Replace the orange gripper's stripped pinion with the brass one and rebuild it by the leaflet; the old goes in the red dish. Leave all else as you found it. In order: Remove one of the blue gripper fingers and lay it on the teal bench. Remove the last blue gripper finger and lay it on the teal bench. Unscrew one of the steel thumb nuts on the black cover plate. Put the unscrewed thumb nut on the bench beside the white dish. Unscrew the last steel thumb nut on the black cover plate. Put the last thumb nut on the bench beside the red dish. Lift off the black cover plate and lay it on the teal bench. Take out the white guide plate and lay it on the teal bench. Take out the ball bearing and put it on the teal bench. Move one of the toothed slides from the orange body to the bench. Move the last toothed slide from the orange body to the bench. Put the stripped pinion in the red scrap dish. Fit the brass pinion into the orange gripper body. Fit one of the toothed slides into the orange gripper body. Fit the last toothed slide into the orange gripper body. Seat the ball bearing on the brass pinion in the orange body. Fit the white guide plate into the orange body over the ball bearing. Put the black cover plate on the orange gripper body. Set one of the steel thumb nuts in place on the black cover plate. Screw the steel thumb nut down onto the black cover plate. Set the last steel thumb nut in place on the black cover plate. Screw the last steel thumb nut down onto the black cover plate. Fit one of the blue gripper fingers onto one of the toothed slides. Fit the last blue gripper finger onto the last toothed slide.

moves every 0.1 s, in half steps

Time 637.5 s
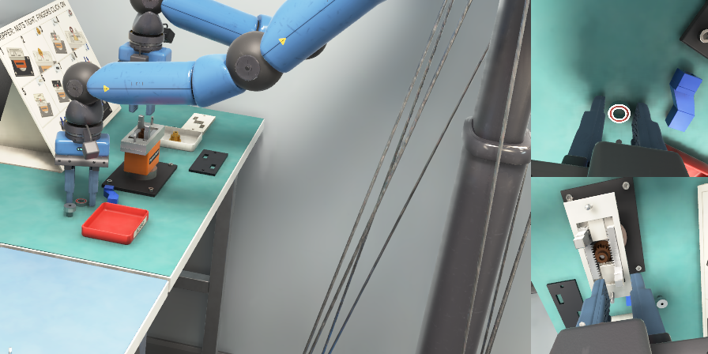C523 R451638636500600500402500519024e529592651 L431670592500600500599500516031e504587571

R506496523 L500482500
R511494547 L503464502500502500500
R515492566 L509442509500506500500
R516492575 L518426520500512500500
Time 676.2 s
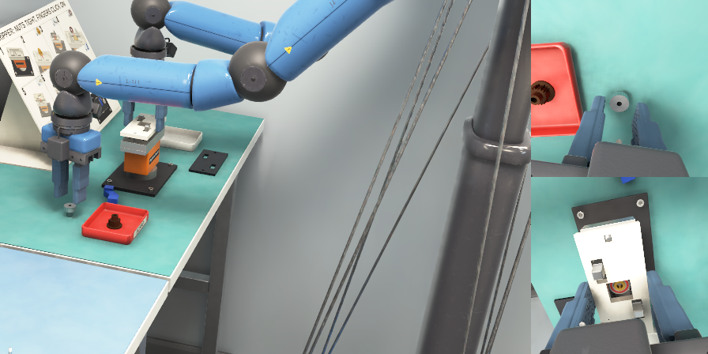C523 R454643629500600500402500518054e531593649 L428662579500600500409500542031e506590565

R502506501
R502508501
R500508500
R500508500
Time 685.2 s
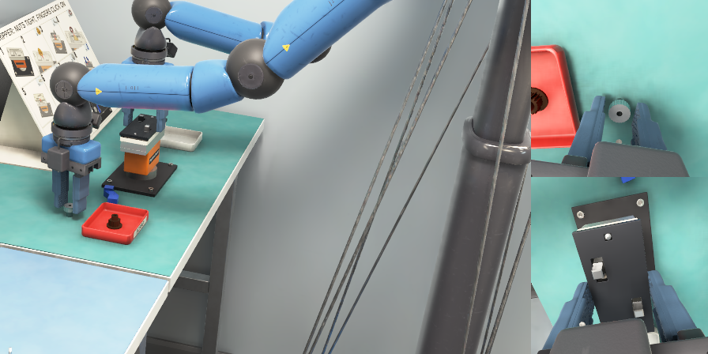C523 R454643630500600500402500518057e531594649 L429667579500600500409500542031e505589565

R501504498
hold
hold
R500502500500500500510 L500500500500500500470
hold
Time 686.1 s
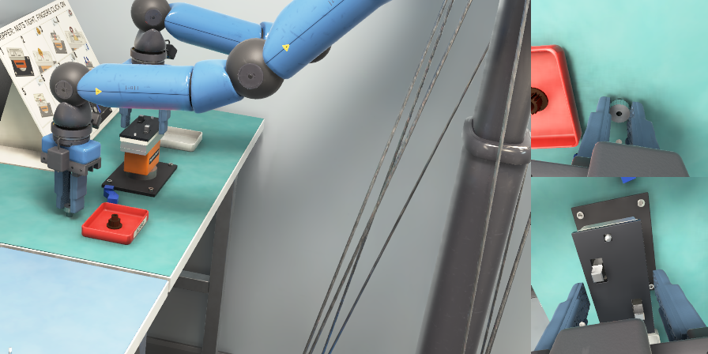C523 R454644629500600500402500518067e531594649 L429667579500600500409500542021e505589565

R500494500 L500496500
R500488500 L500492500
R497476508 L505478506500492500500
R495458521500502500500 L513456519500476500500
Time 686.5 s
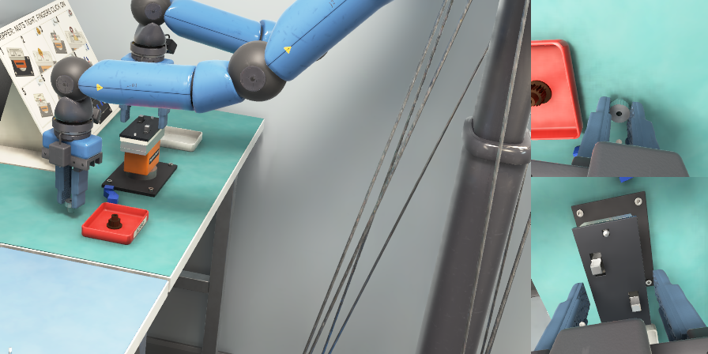C523 R453640631500600500402500518067e531593649 L429663580500600500407500538021e506589565

R488458545500504500500 L523440538500460500500
R480472574500506500500 L535434554500442500500
R475492592500506500500 L542432566500430500500
R474514594500506500500 L543436571500424500500
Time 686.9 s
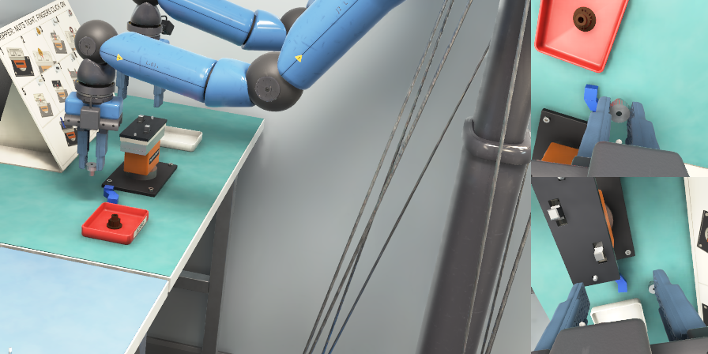C523 R448636647500600500403500523067e527592655 L437649592499600500400499493021e513594569

R474532589500508500500 L543442571501422498500
R473544584500508500500 L545446572501422498500
R477558574502508501500 L546452574500428497500
R484572562502508501500 L546460574500438497500
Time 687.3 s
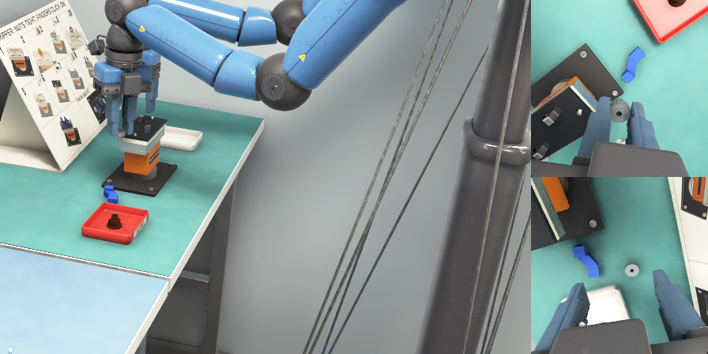C523 R443647665500600500404500529067e523589662 L446637608500600500420500440021e517595575

R488574545502506501500 L538474561500452500500
R493568524502504501500 L526496540500470500500
R496552509 L513508519501484498500
R500532500 L505504506
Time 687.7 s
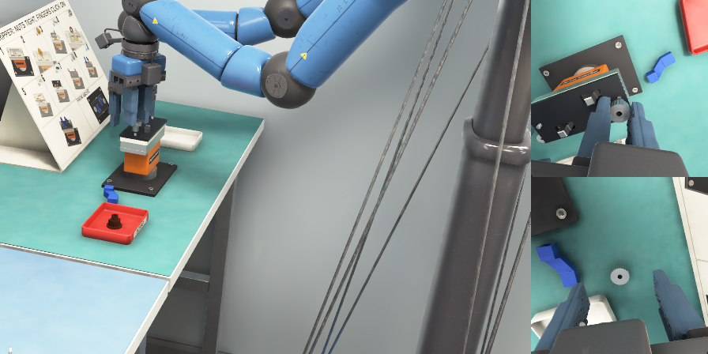C523 R442661670500600500405500531067e520586665 L451636616500600500434500425021e519596579

R500512497 L500500500
hold
hold
hold
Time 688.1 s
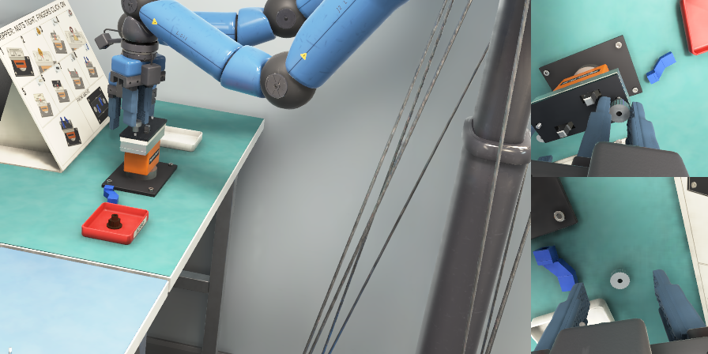C523 R441662670500600500405500531067e520586665 L451636616500600500433500425021e519596579

hold
R500504500500500500464 L500500500
R500508500 L500502500
R500508500 L500506500
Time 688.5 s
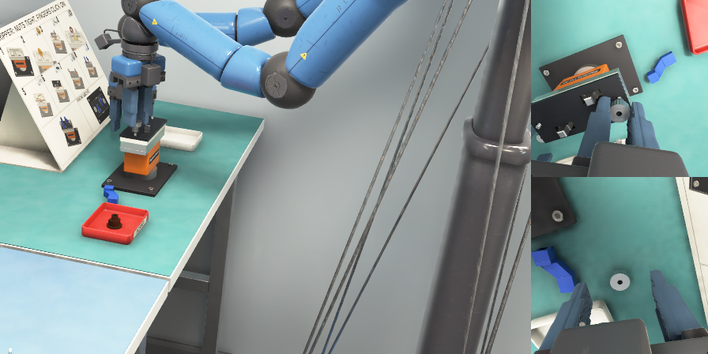C523 R441663670500600500405500531055e519585665 L451637616500600500433500425021e519596579

R500510500 L500508500
R500510500 L503506500
R502510501
R503512500
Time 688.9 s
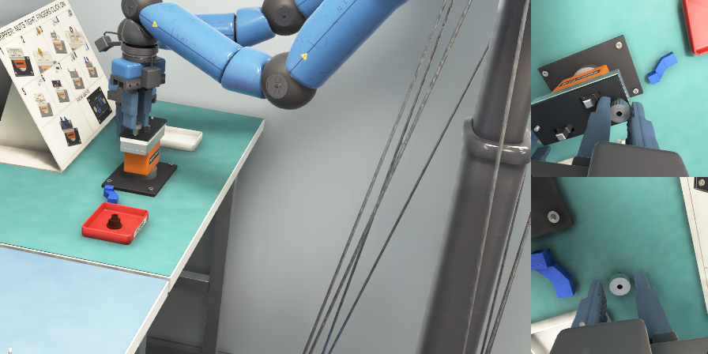C523 R442665670500600500405500531031e518585665 L451638616500600500433500425021e520596578

R500510500
R500508500
hold
hold
hold
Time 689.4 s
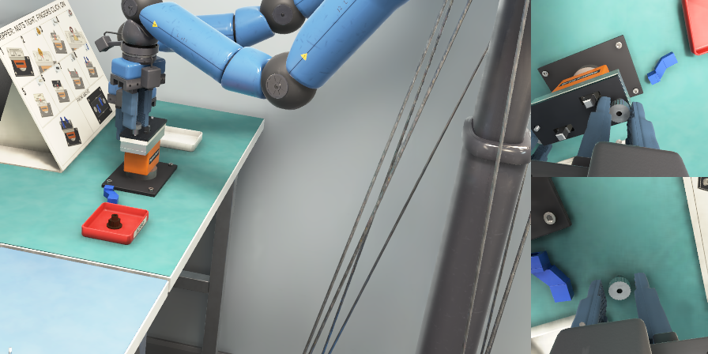C523 R441667670500600500405500531031e518584665 L451638616500600500433500425021e520596579

L500502500500550500500
L500502500500600500500
L500502500500616500500
L500502500500616500500
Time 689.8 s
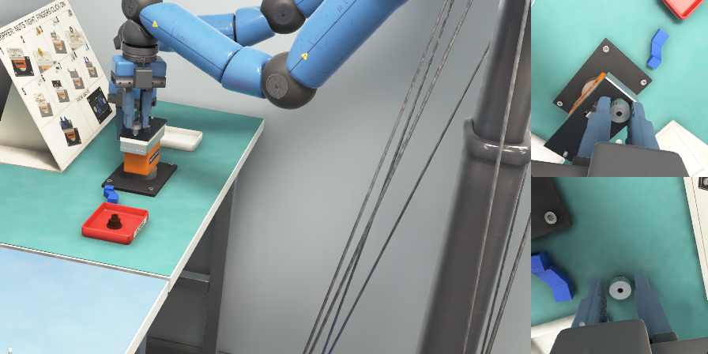C523 R442667670500600500405500531031e518584665 L451638616500600500403500475021e520596579

L500502500500618500500
L500502500500618500500
L500502500500618500500
L500502500500618500500
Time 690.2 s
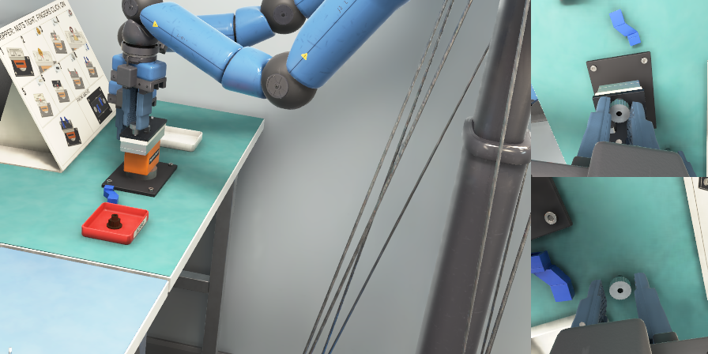C523 R442667670500600500405500531031e518584665 L451638616500600500420500560021e520596579

L500502500500618500500
L500502500500618500500
L500502500500618500500
L500502500500618500500
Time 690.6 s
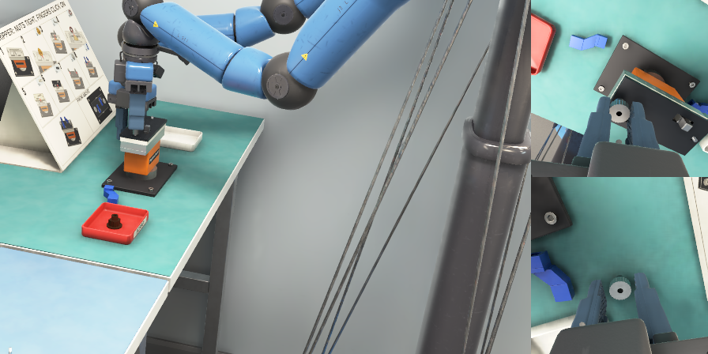C523 R442667670500600500405500531031e518584665 L451638616500600500497500600021e520596579

L500502500500618500500
L500502500500618500500
L500502500500618500500
L499502502500618500500
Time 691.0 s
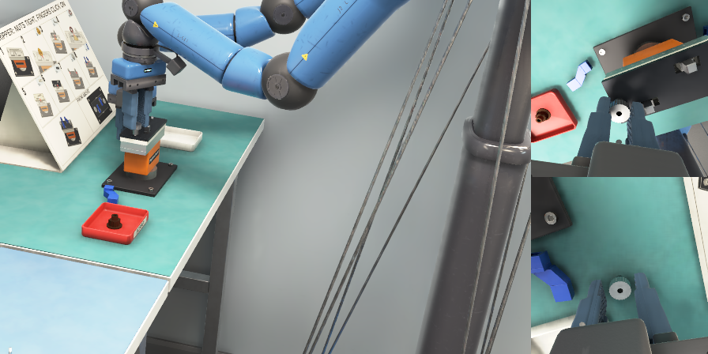C523 R442667670500600500405500531031e518584665 L451638616500600500576500565021e520596578

L499502502500618500500
L499502502500620500500
R500500500 L500502500500618500500
L500502500500618500500
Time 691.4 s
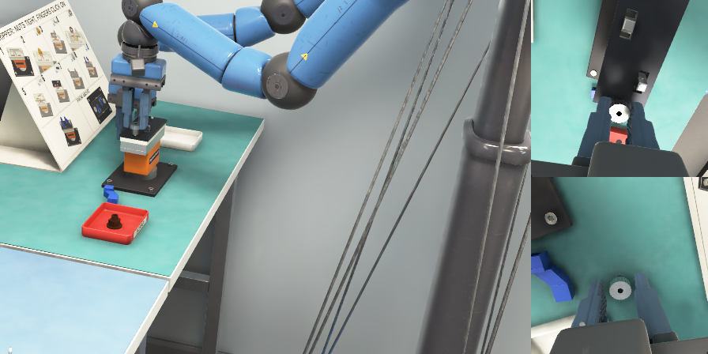C523 R442667670500600500405500531031e518584665 L451638616500600500600500492021e520596578

L500502500500618500500
L502502501500618500500
L502502501500618500500
L502502501500618500500
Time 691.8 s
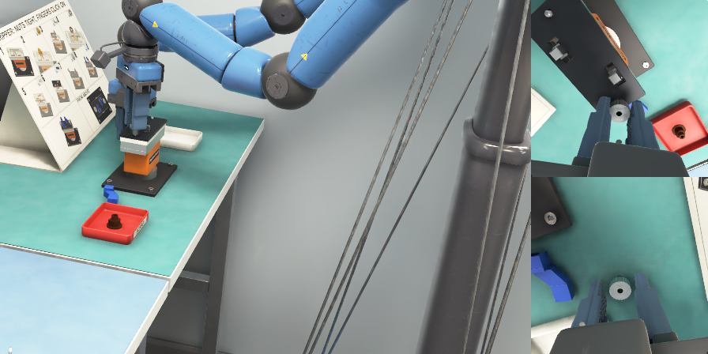C523 R442667670500600500405500531031e518584665 L451638616500600500546500411021e520596579

L502502501500618500500
L500502500500610500500
L500502500500568500500
L500502500500524500500
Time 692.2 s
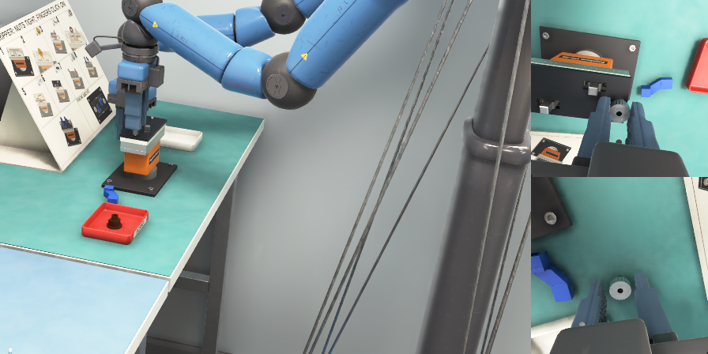C523 R442667670500600500405500531031e518584665 L451638616500600500475500403021e520596579

hold
hold
L500502500500500500510
L500502500500500500507
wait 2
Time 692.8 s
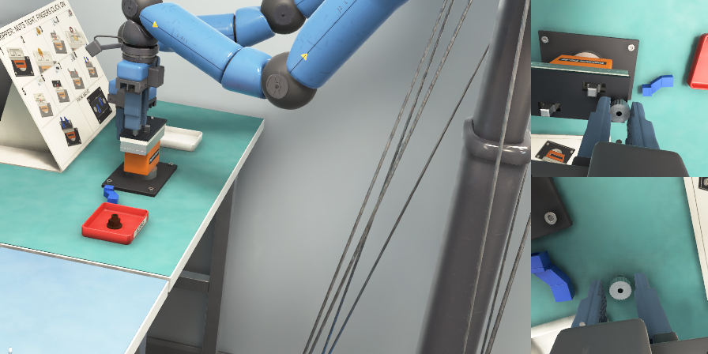C523 R442667670500600500405500531031e518584665 L451638616500600500473500404023e520596579

hold
L500498500
L500498500500492500500
L502498501500450500500
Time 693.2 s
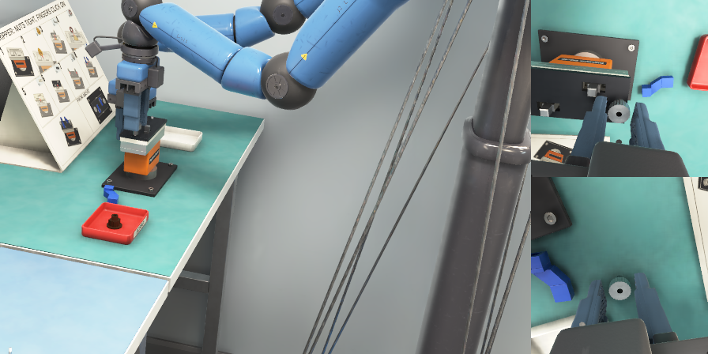C523 R441667670500600500405500531031e518584665 L451638616500600500475500403028e520596579

L502498501500406500500
L501498498500388500500
L501500498500384500500
L500500500500382500500
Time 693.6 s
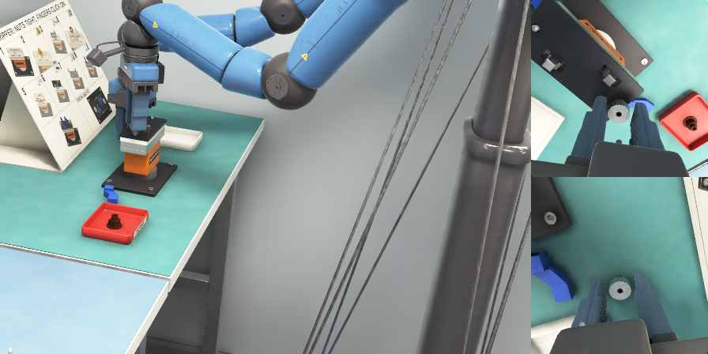C523 R442667670500600500405500531031e518584665 L451638616500600500552500414028e520596578

L500498500500382500500
L500498500500384500500
L500500500500384500500
L500500500500382500500
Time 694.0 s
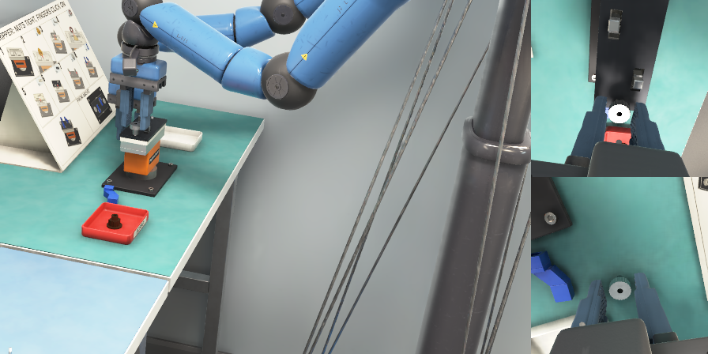C523 R442667670500600500405500531031e518584665 L451638616500600500599500487028e520596578

L500498500500382500500
L503498500500384500500
L503498500500384500500
L500500500500382500500
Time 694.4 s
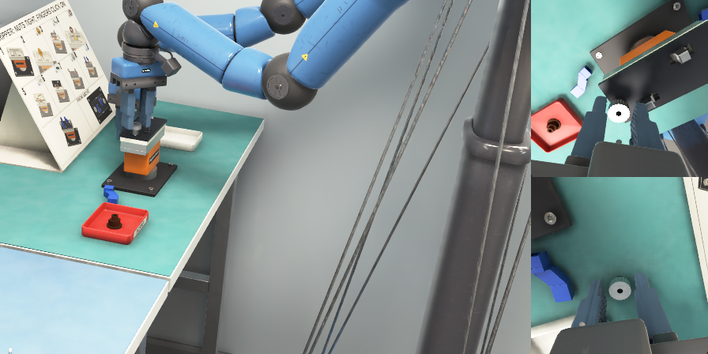C523 R441667670500600500405500531031e518584665 L451638616500600500579500561028e520596578

L500500500500382500500
L500500500500384500500
L500500500500384500500
L500498500502384501500
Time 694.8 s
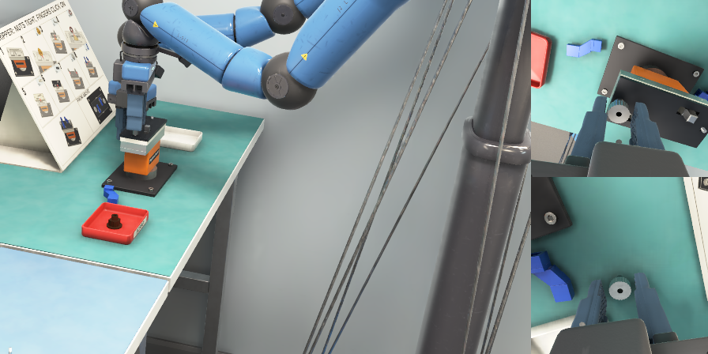C523 R441667670500600500405500531031e518584665 L451638616500600500491500600028e520596579

L500498500502384501500
L501500498501382498500
L501500498501382498500
L500500500500384500500
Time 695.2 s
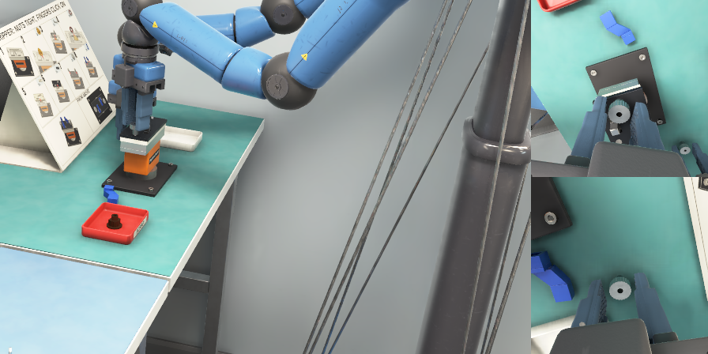C523 R442667670500600500405500531031e518584665 L451638616500600500416500555028e520596578

L500500500500384500500
L502498501500384500500
L502498501500392500500
L500500500500432500500
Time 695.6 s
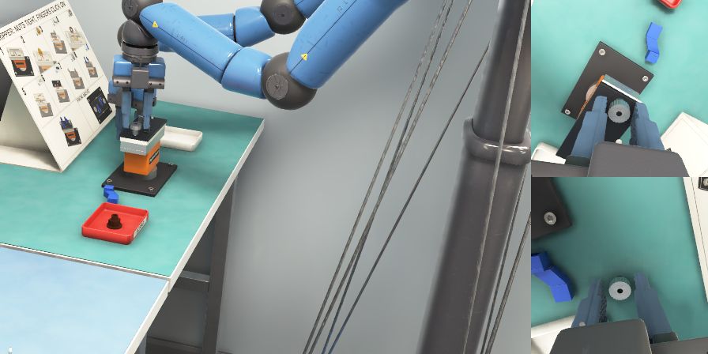C523 R441667670500600500405500531031e518584665 L451638616500600500404500472028e520596578

L500500500500476500500
hold
hold
L500498500500502500473
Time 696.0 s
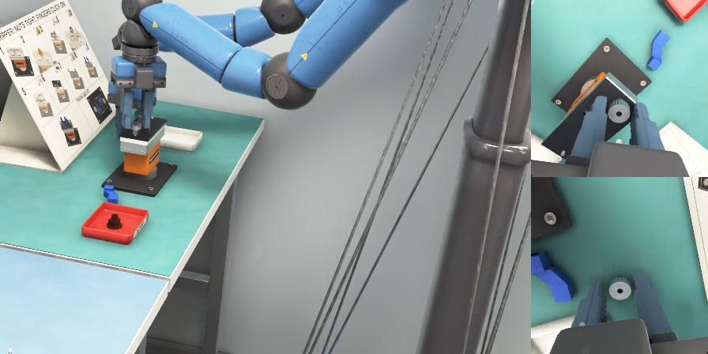C523 R441667670500600500405500531031e518584665 L451638616500600500408500462028e520596578

hold
L501500498
hold
hold
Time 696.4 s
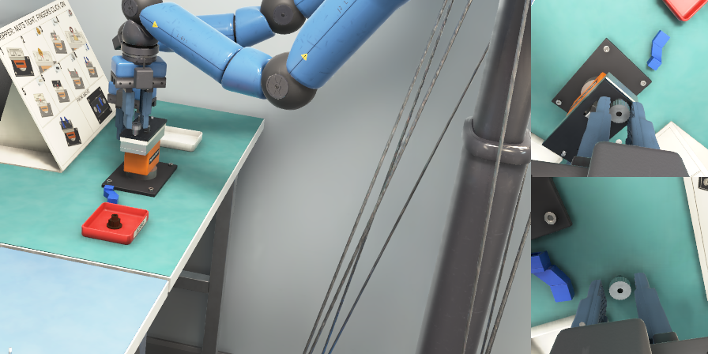C523 R442667670500600500405500531031e518584665 L451638616500600500407500462021e520596578

hold
L500500500500508500500
L500500500500548500500
L500500500500592500500
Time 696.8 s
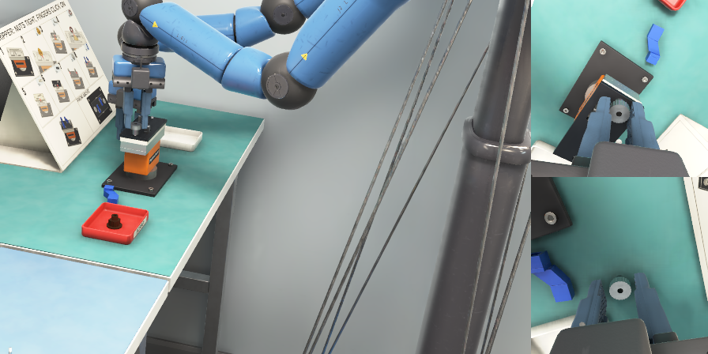C523 R442667670500600500405500531031e518584665 L451638616500600500403500477020e520596578

L500500500500614500500
L500500500500618500500
L500500500500616500500
L500500500500616500500
